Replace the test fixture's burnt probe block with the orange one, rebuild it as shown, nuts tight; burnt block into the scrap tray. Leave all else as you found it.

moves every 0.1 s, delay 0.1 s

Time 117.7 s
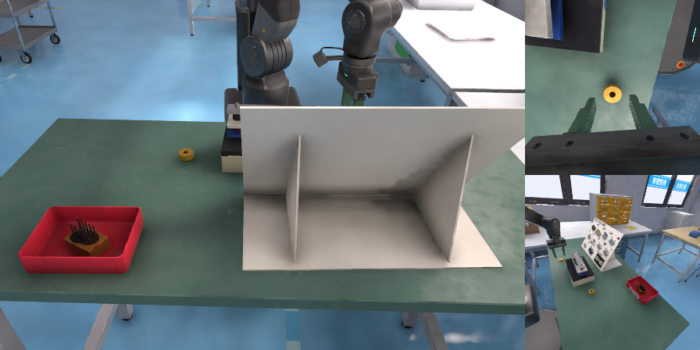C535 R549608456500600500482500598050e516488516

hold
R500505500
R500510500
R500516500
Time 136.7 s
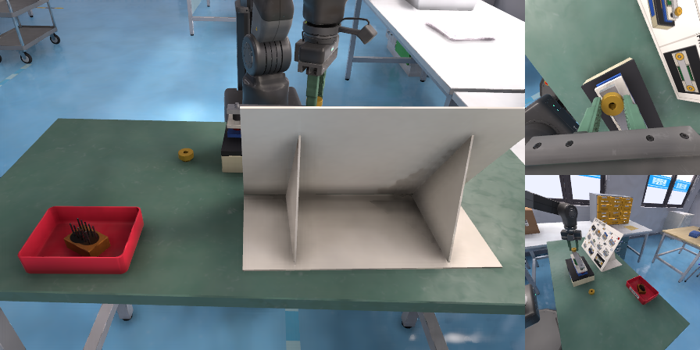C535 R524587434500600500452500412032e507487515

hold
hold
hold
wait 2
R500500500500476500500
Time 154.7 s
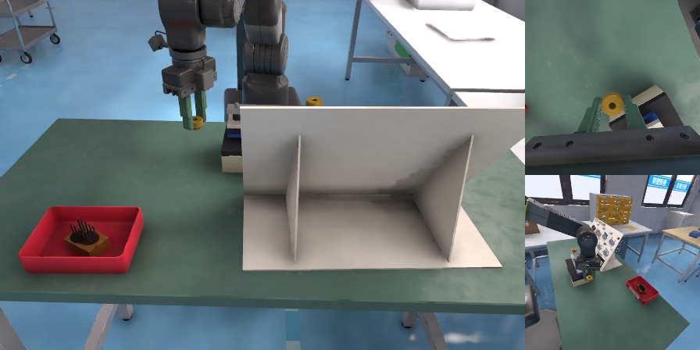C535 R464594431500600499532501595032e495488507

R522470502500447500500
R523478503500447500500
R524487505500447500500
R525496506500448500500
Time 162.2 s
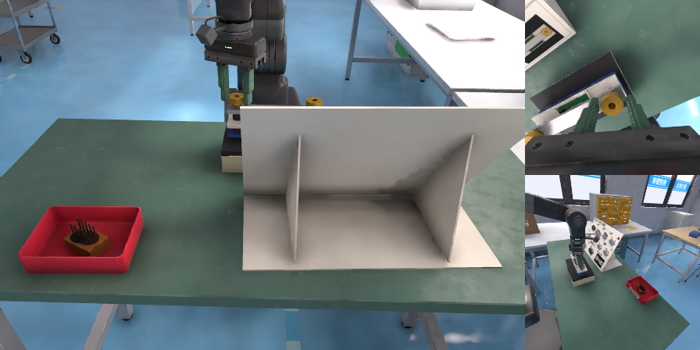C535 R483586434500600500407500537041e500486516

hold
hold
R499500501500504500500
R499500501500524500500
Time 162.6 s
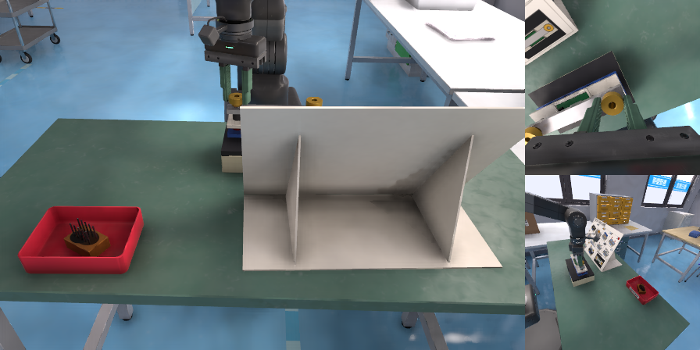C535 R484586434500600500407500537032e500486516

R499500501500546500500
R499500501500557500500
R499500501500560500500
R499500501500560500500
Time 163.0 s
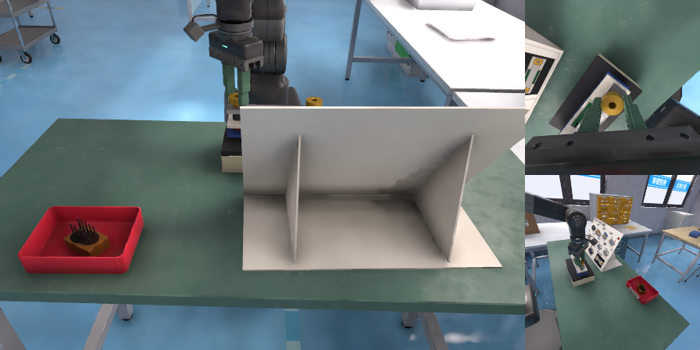C535 R484586434500600500450500586032e500486516

R499500501500560499500
R499500501500559499500
R499500501501559500500
R499500501501560500500
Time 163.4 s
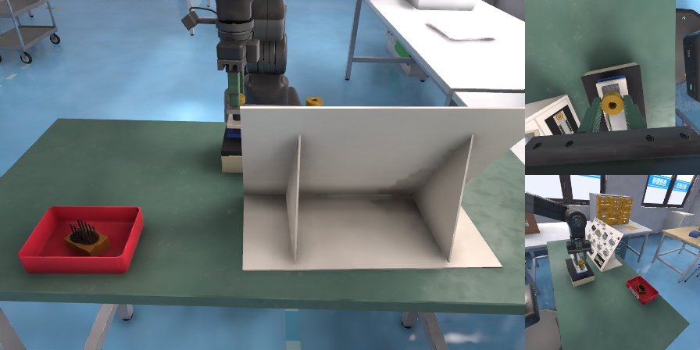C535 R484586434500600499534501594032e500486516

R499500501500560500500
R499500501501560499500
R499500501501560499500
R499500501500559499500
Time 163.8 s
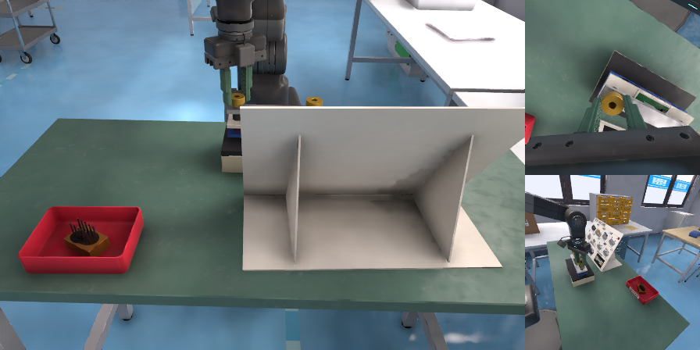C535 R484586434500600500597500524032e500486516

R499500501500559499500
R499500501501560499500
R499500501500560499500
R499500501500560499500
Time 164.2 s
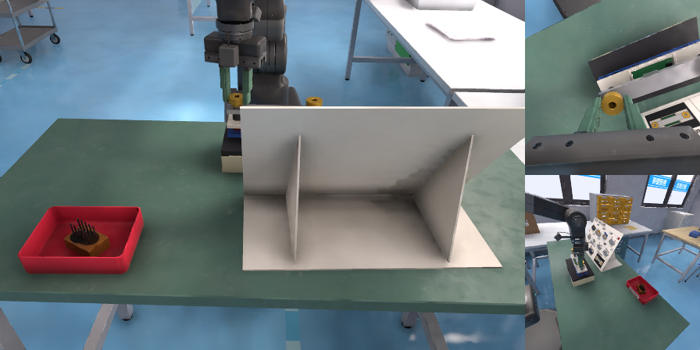C535 R484586434499600500581500441032e500486516

R499500501500559499500
R499500501500559499500
R499500501500560499500
R499500501500560500500
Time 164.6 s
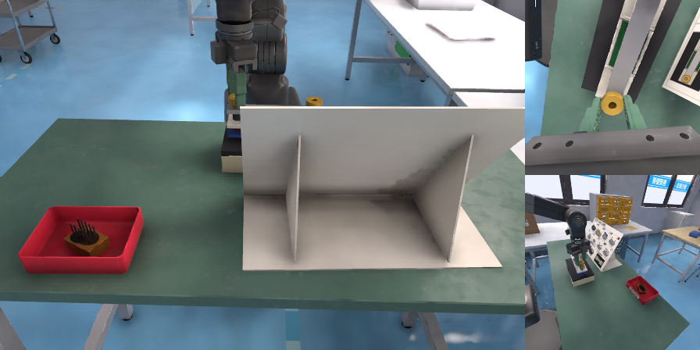C535 R484586434500600500518500402032e500486516

R499500501500560500500
R499500501500560500500
R499500501500556500510
R499500501500535500509
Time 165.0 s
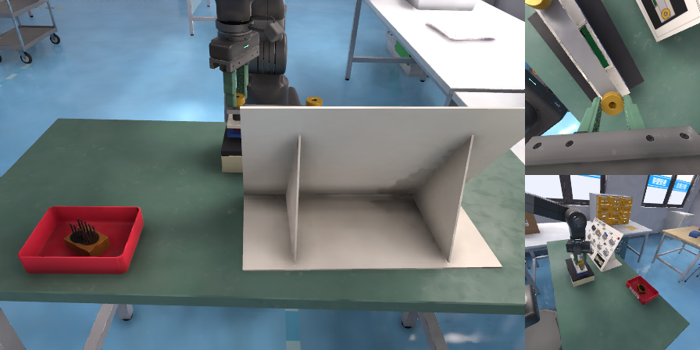C535 R484586434500600500436500423032e500486516

R499500501500513500500
hold
hold
hold
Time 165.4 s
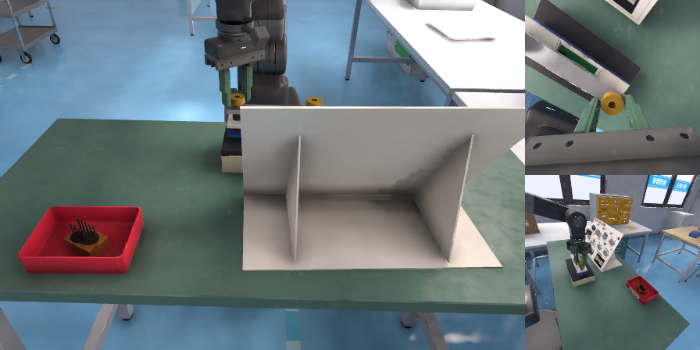C535 R483586435500600500422500438041e500486516

hold
hold
R501499500500476500500
R501499500500452500500
R500500500500442500500
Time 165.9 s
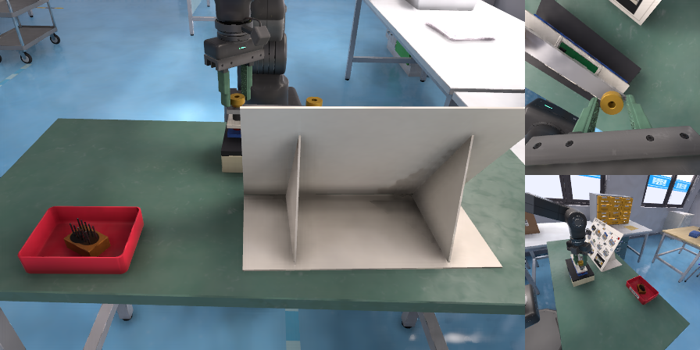C535 R484586434500600500447500415041e500486516

R500500501500442500500
R500500501500442500500
R500499501499441500500
R500499500499441500500
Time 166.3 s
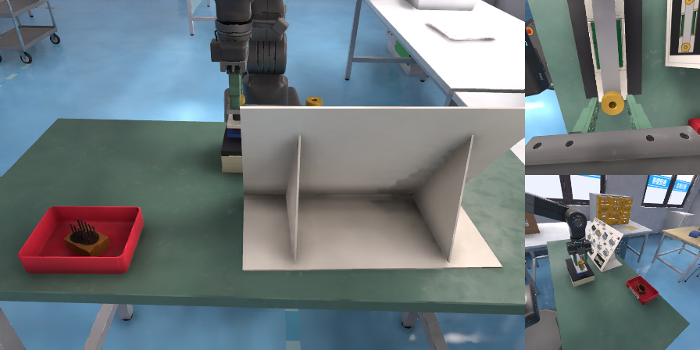C535 R484586434500600500520500402041e500486516

R500499500500441500500
R500500500500441500500
R500500501500442500500
R500500501500442501500
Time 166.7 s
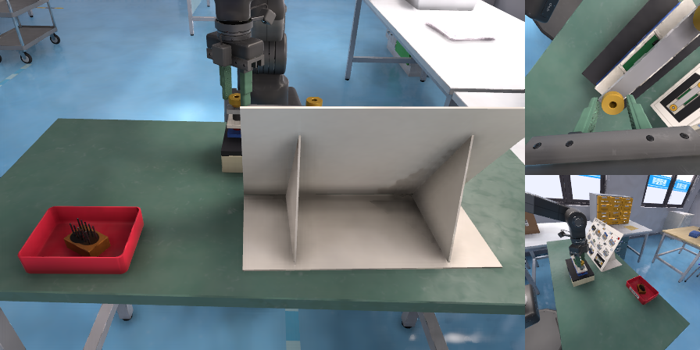C535 R483586434500600500593500463041e500486516

R500500501500441501500
R500500501500441500500
R500499500500442500500
R500499500499442500500
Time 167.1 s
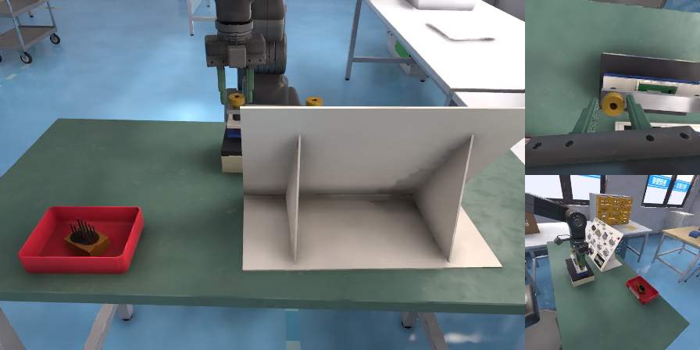C535 R483586434500600500588500547041e500486516

R501500501499441500500
R500500501500441500500
R500499500500441500500
R500499500500442500500
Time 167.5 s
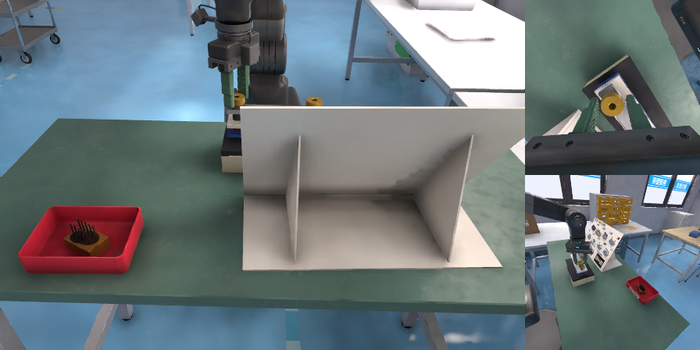C535 R483586434500600500520500598041e500486516

R500500501499442501500
R500500501499441501500
R500499501500441500500
R500499500500441500500
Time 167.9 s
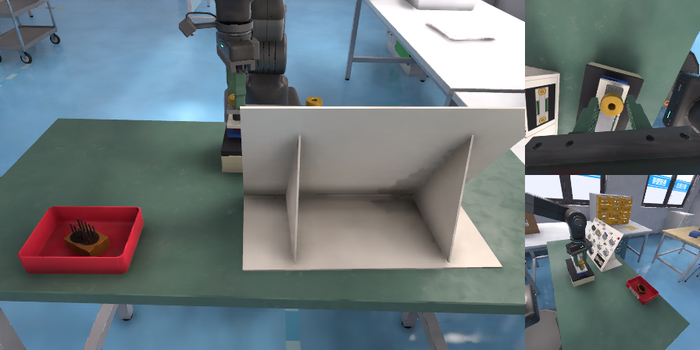C535 R483586435500600500438500579041e500486516

R500500500500446500481
R501500501500466500500
R501500501500487500500
hold
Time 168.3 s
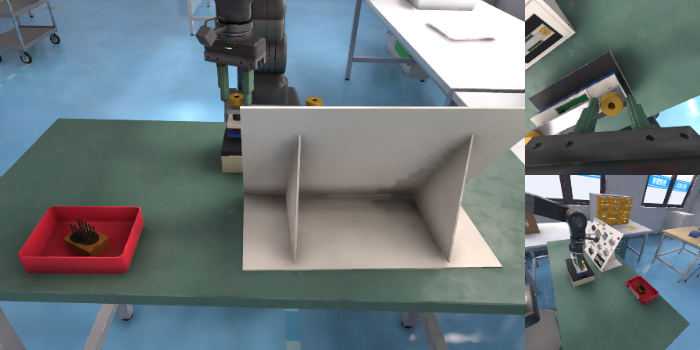C535 R484586434500600500407500537041e500486516

hold
hold
hold
hold
hold
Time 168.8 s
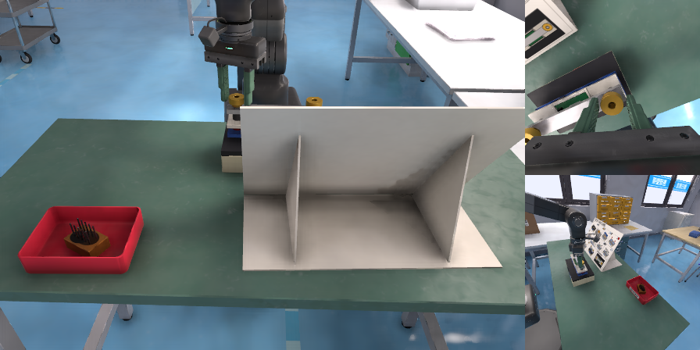C535 R484586434500600500407500537032e500486516

hold
R499499500500504500500
R499499500500524500500
R499499500500546500500
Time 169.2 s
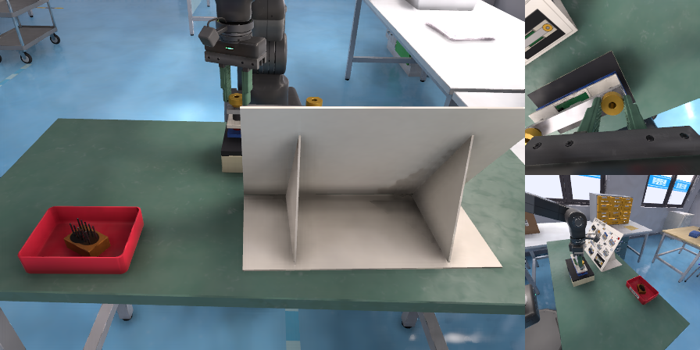C535 R484586434500600500410500543032e500486516

R499499500500557500500
R499499500500559500500
R499499501500560500500
R499499501500560500500
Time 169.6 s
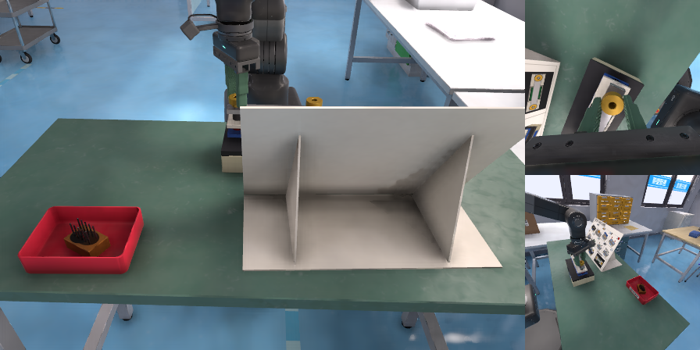C535 R484586434500600500470500595032e500486516

R499499501500559500500
R499499501500559500500
R499499501500560500500
R499499501500560500500
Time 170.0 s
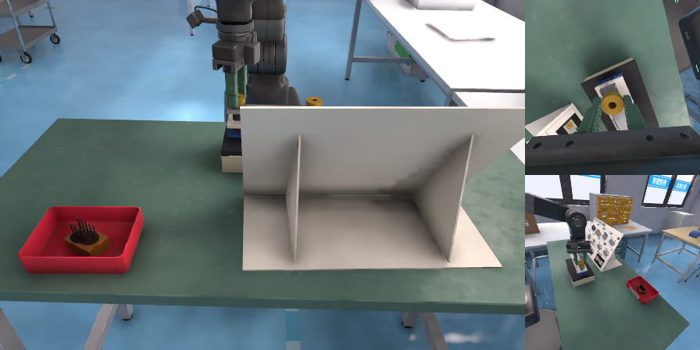C535 R484586434500600500563501578032e500486516

R499499501500559499500
R499499501500559499500
R499499501500559499500
R499499501501560499500
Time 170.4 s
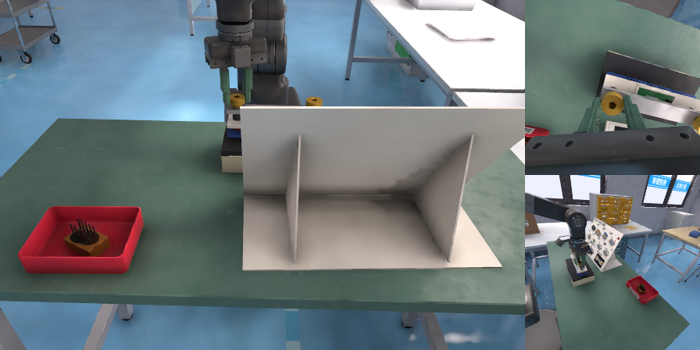C535 R484586434500600499599500513032e500486516

R499500501500560499500
R499499501500559499500
R499499501500559499500
R499499501500560499500
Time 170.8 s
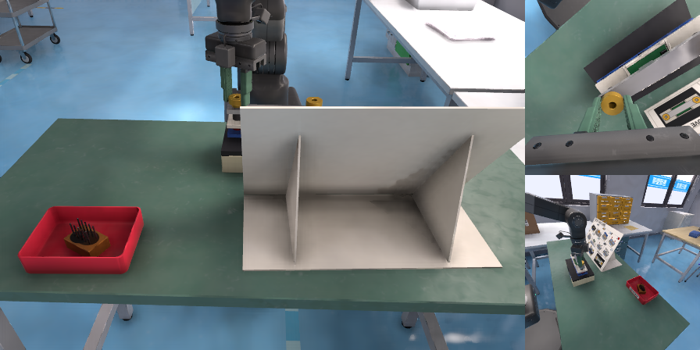C535 R484586434499600500566500425032e500486516

R500499501500560499500
R500499501500559499500
R500499501500559499500
R500499501500559500500
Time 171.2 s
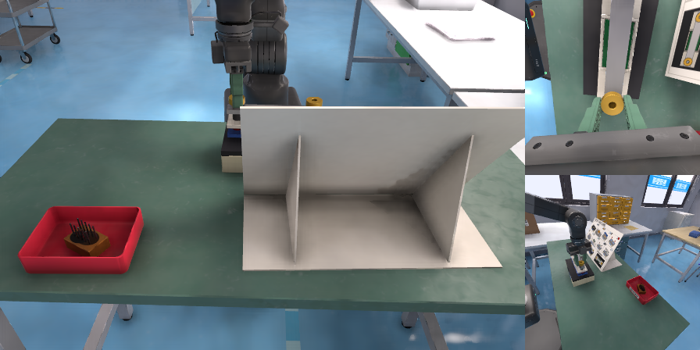C535 R484586434500600500495500400032e500486516

R500499501500559500500
R500499501500555500510
R499499501500534500509
R499499501500512500500
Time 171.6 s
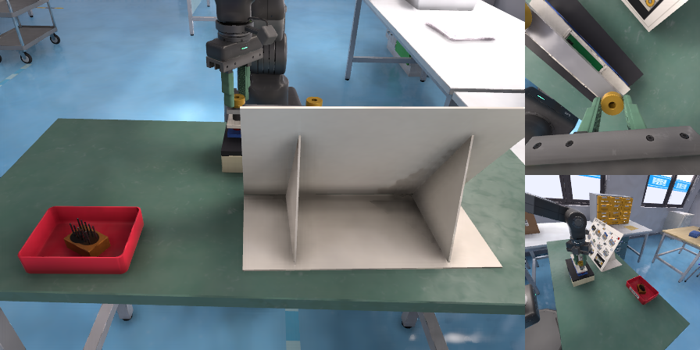C535 R484586434500600500424500435032e500486516

R499499501500502500500
hold
R501500500
hold
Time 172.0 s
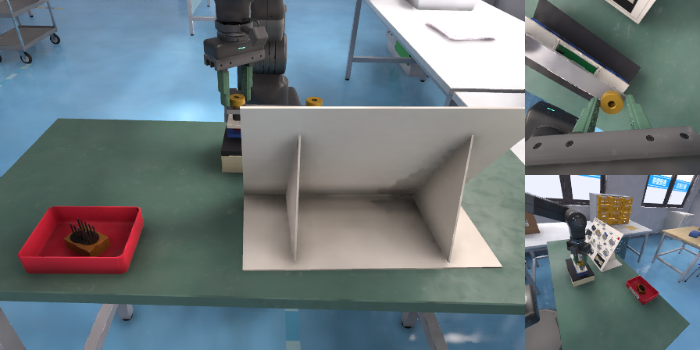C535 R483586435500600500421500438041e500486516

hold
hold
R500500501500476500500
R500500501500452500500
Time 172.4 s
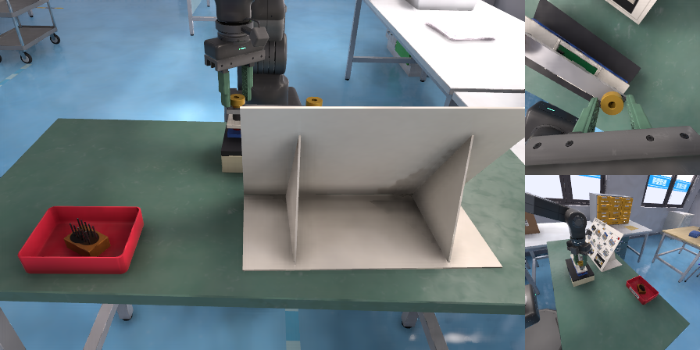C535 R484586434500600500431500428041e500486516

R500499500500442500500
R500499500500441500500
R500500501500441500500
R500500501500442500500
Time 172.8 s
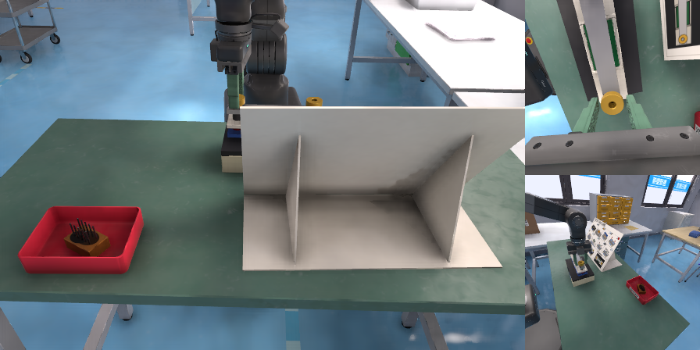C535 R483587434500600500521500402041e500486516

R500499500500442500500
R500499500500441500500
R500500501500441500500
R500500501499441500500
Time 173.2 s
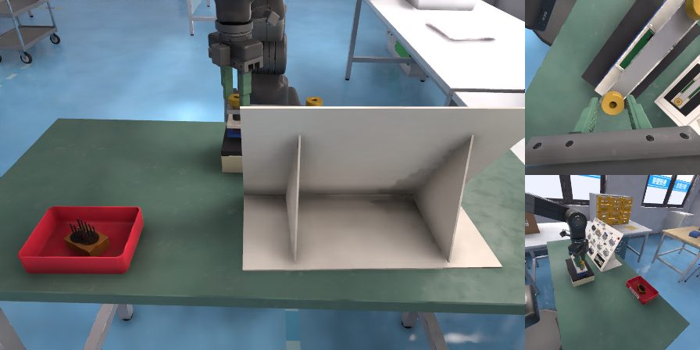C535 R483586434500600500583500444041e500486516

R500500501499442500500
R500499500500442500500
R500499500500441500500
R500500500500441500500
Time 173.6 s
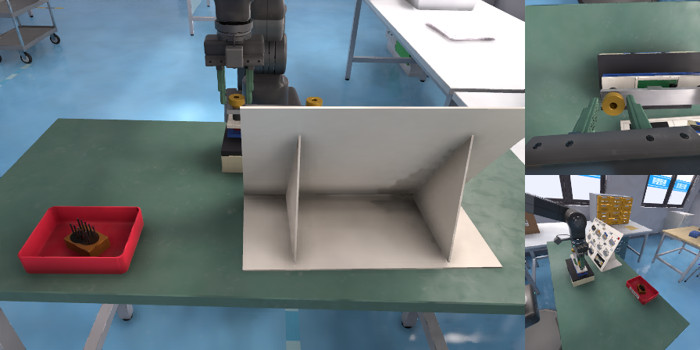C535 R483586434500600500593500537041e500486516

R500500501500441501500
R501500501499441501500
R501499501499442500500
R500499501500442500500
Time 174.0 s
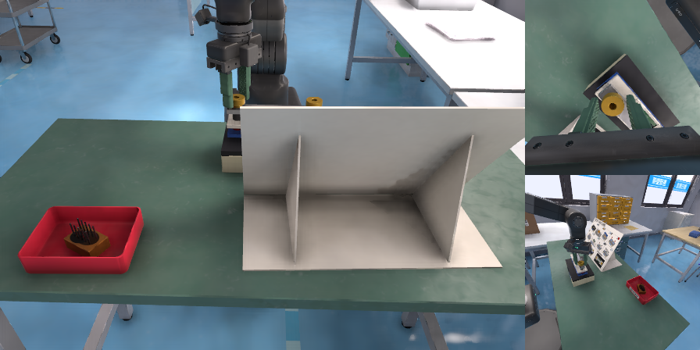C535 R484586435500600500531500595041e500486516

R500500500500441500500
R500500500500441500500
R500499500499442500500
R500499501499442500500
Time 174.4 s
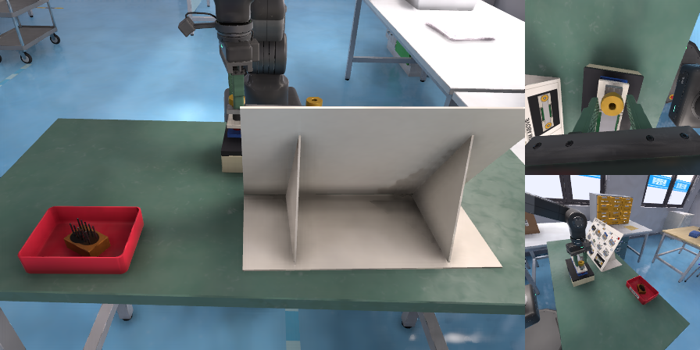C535 R484586434500600500447500585041e500486516

R500500501500441500500
R500500500500445501481
R500500500499466500500
R500499501499488500500
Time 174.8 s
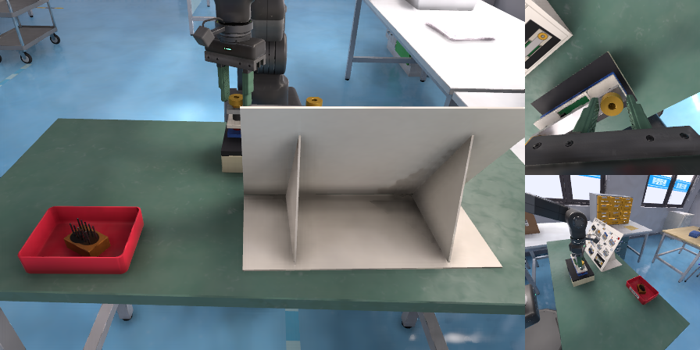C535 R484586434500600500407500537033e500486516

R499499501500498500500
R500499501500504500500
R500499501500525500500
R500499501500546500500
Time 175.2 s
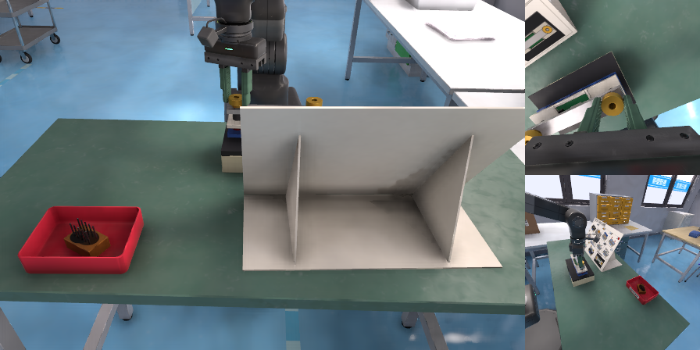C535 R484586434500600500414500550032e500486516

R500499501500556500500
R500499501501559500500
R500499501501559500500
R500499501501559499500
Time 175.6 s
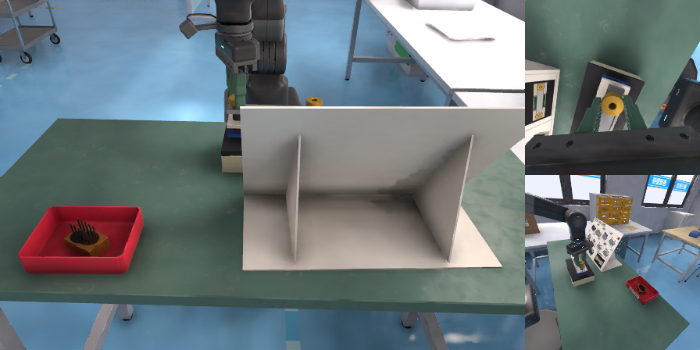C535 R484587434500600500481500598032e500486516

R500499501500559499500
R500499501500559500500
R500499501501558500500
R500499501501558499500
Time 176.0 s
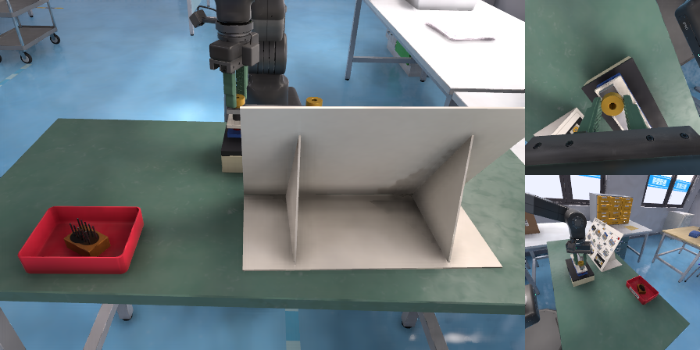C535 R484587434500600499571501571032e500486516

R500499501501559499500
R500499500501559499500
R500499500500559499500
R499499500500559499500
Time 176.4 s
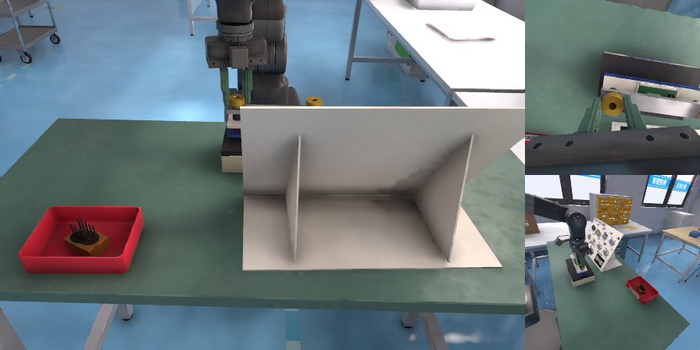C535 R484587434499600500600501491032e500486516

R499499500500559499500
R499499500500558499500
R499499500500558499500
R499499500500559499500
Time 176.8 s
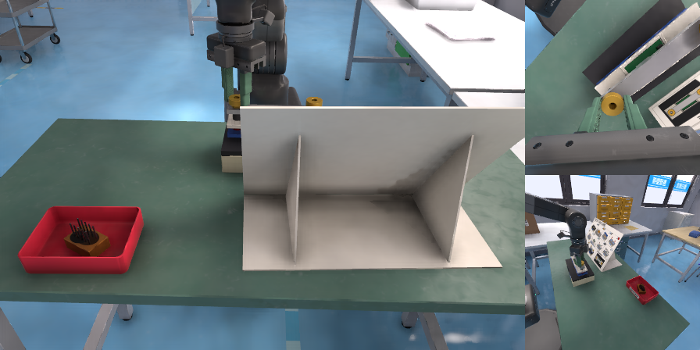C535 R484587434500600500566500425032e500486516

R499499500500559499500
R499499501500559500500
R499499501500559500500
R499499501500559500500
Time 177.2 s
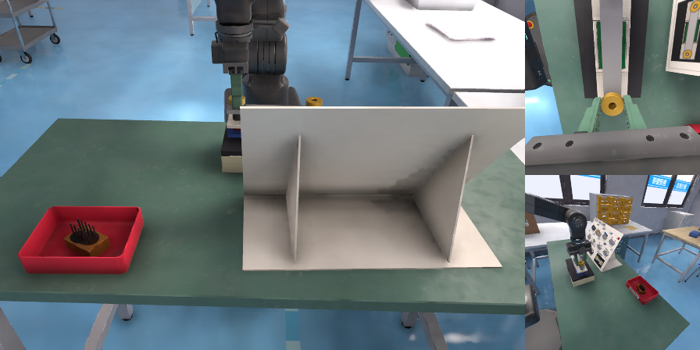C535 R484587434500600500484500401032e500486516

R499499501500559500500
R499499501500555500510
R499499501500534500509
R499499501500512500500
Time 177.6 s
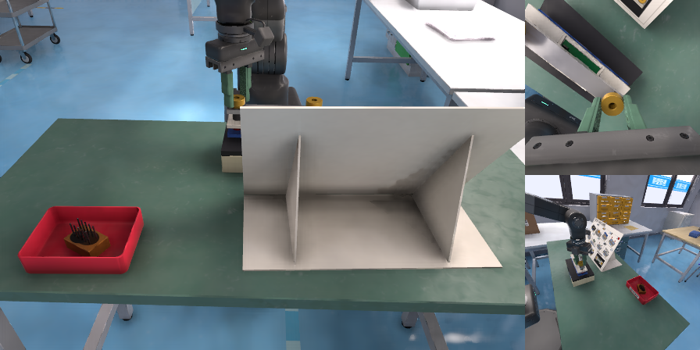C535 R484587434500600500423500437032e500486516

R499499501500502500500
hold
R500500501
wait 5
R500500500500476500500
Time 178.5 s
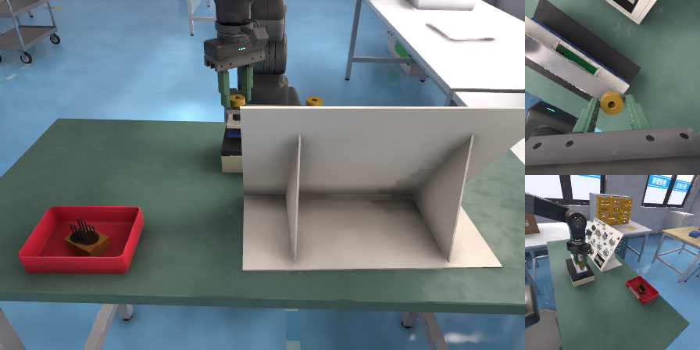C535 R483587434500600500422500438041e500486516

R500500500500452500500
R500499501500442500500
R500499501500441500500
R500499500499441500500
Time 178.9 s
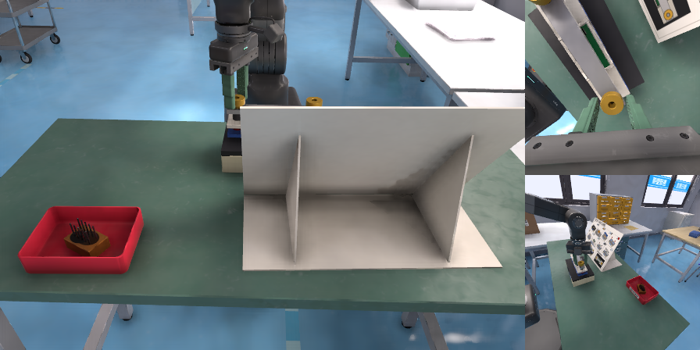C535 R483587434500600500488500401041e500486516

R500500500499442500500
R500500501500442500500
R500500501500441501500
R500500500500441500500
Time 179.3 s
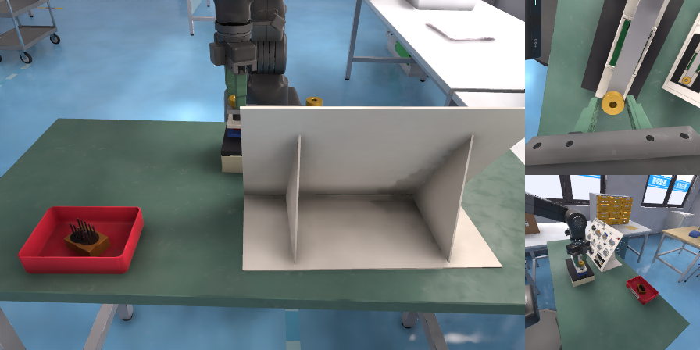C535 R483587434500600500560500420041e500486516

R501499501500441500500
R500499501500442500500
R500499501499442500500
R500500500499441500500
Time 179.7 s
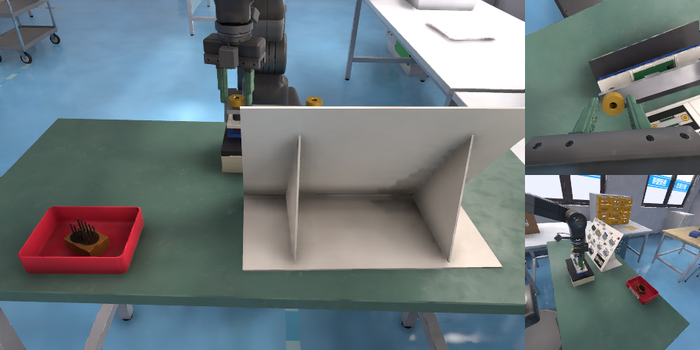C535 R483587434500600500600500505041e500486516

R500500500500441501500
R500500500500441501500
R501500500500441500500
R500499501500442500500
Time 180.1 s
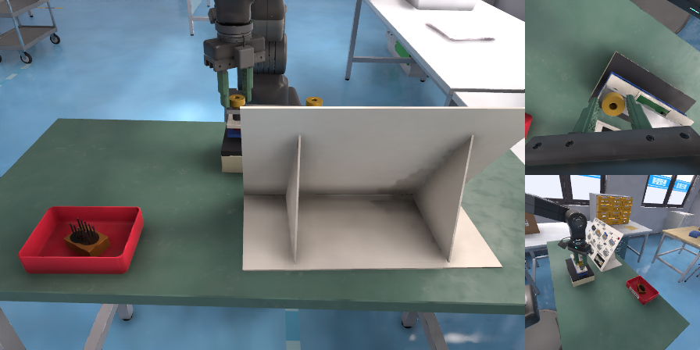C535 R483587434500600500568500573041e500486516

R500499501499442500500
R500499501499441500500
R500500501500441500500
R500500500500442500500
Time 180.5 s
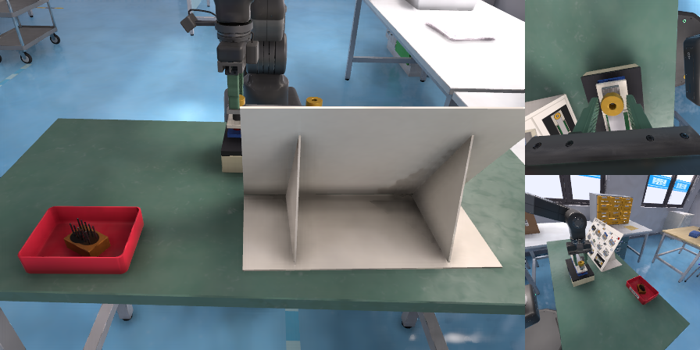C535 R483587435500600500477500597041e500486516

R500500500499442500500
R500499501499441500500
R500499501500445500481
R500500500500466500500
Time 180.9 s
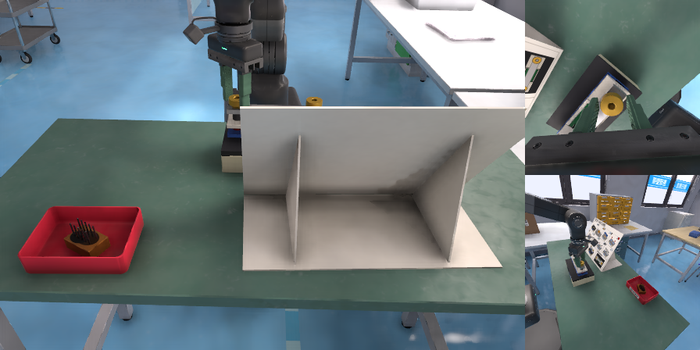C535 R483587435500600500416500555041e500486516

R500500500500488500500
hold
R500500501500504500500
R500500501500522500500
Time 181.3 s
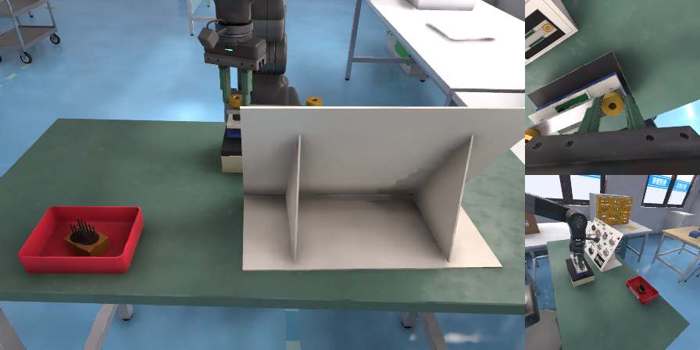C535 R484587434500600500408500539032e500486515

R500500501500543500500
R500500501500553500500
R500500501500555500500
R500500501500554500500
